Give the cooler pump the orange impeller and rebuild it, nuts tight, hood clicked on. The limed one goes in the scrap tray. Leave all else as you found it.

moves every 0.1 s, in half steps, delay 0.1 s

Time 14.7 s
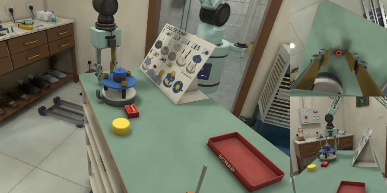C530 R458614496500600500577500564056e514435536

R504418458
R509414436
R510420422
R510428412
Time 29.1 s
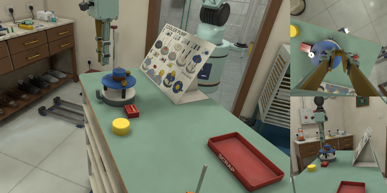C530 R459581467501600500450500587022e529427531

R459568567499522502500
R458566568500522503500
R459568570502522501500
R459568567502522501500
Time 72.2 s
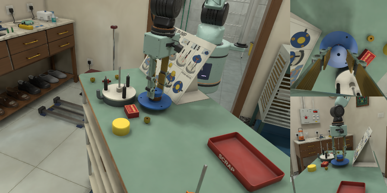C530 R518607449500600501432500426051e554427509

R500510503
R499504502499500502523
hold
R500502500
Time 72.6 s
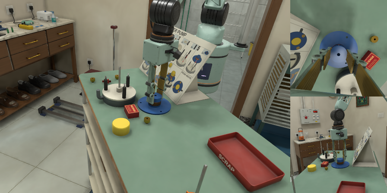C530 R518611449500600500432500426051e552430507

R500502500
hold
hold
hold
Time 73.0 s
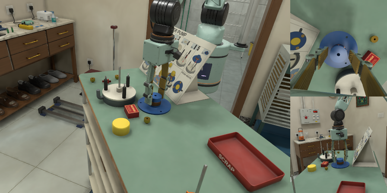C530 R518612449500600500432500426074e552430507

hold
R500480500
R500456500500500500460
R496424502500500500460
R489406501501500498460
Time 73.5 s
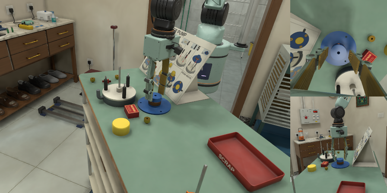C530 R518605449499600500432499426068e554427509

R472396506501500498469
R454402507
R432416513
R415432515
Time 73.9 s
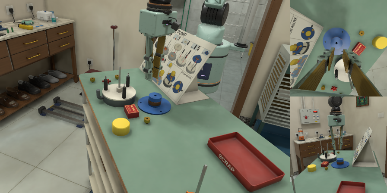C530 R510584451500600499432499426030e557417521

R403446519
R396460521
R392474523
R390486522
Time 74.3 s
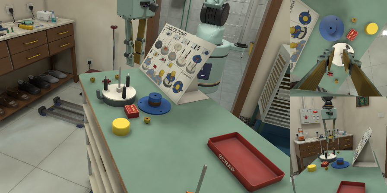C530 R490573455501600499432500426030e550416527

R391508520
R397532519
R421562515
R449578511
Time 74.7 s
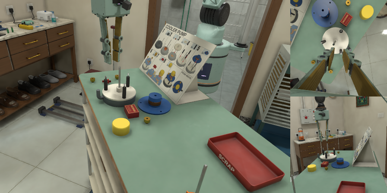C530 R466578459502600500432502426030e533426527

R475568506
R489546501
R499522502
hold
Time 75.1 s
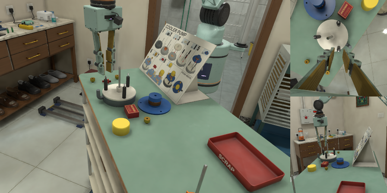C530 R463589460501600500432501426030e528431524

hold
hold
R501512498
R501528498
